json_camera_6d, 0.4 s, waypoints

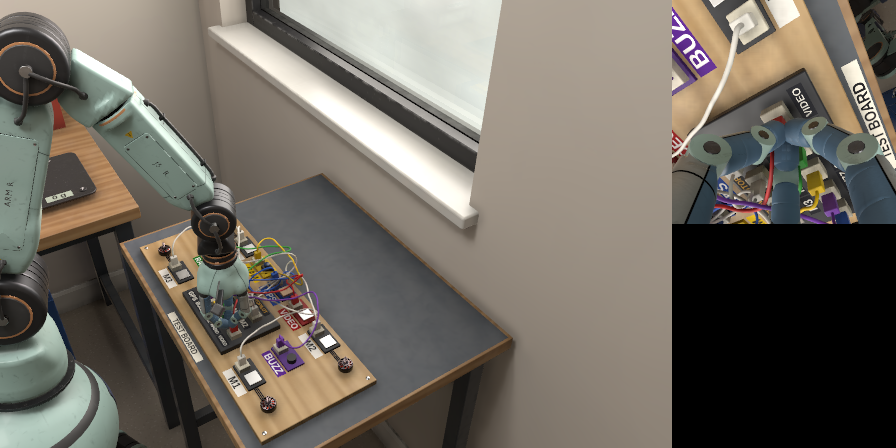R -201 179 1179, 0 79 61, -89 -28 35, 0, tips 0 -6 147, 7 4 147, -5 5 147. Base. Camera 934, 0 -79 -61
{"arm": {"position": [-0.201, 0.179, 1.179], "rotation": [-0.451, 0.543, -0.708, -0.893, -0.278, 0.355], "gripper": 0.000, "thumb": [0.000, -0.006, 0.147], "index": [0.007, 0.004, 0.147], "middle": [-0.005, 0.005, 0.147]}, "base": [0.000, 0.000, 0.000]}

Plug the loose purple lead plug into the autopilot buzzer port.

{"arm": {"position": [-0.199, 0.183, 1.184], "rotation": [-0.451, 0.543, -0.708, -0.893, -0.278, 0.355], "gripper": 0.008, "thumb": [0.000, 0.008, 0.139], "index": [-0.011, -0.006, 0.135], "middle": [0.013, -0.007, 0.134]}, "base": [0.000, 0.000, 0.000]}
